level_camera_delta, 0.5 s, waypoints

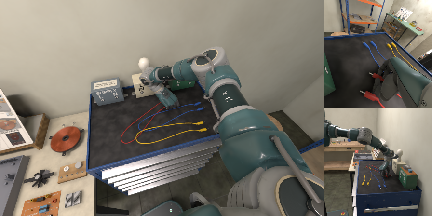R 56 606 502, 15 96 23, 75 4 -66, 1, tips 18 35 106, 19 58 107, 6 44 68, -9 40 61, -21 40 54. Base. Head -25 52. Camera 1567, 0 79 62, 100 0 0

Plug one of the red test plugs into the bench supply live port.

R500484500500500500499t500502500i500496499m500501497r499502497l500501498 B500500500
